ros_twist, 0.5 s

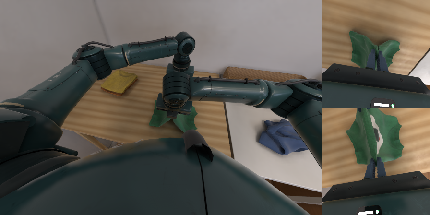R 364 33 906, 34 1 -94, 3 -100 0, 7. L 507 39 904, 0 -1 -100, 4 -100 1, 8. Base. Head 14 53. Camera 101 18 1274, 59 15 -79, 25 -97 0

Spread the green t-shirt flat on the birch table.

right_twist: {linear: {x: 0.001, y: 0.001, z: 0.034}, angular: {x: 0.00, y: 0.00, z: 0.00}}
right_gripper: {position: 0.007}
left_twist: {linear: {x: 0.002, y: 0.000, z: 0.034}, angular: {x: 0.00, y: 0.00, z: 0.00}}
left_gripper: {position: 0.007}
cmd_vel: {linear: {x: 0.000, y: 0.000}, angular: {z: 0.000}}
head: {pan: 0.00, tilt: 0.00}
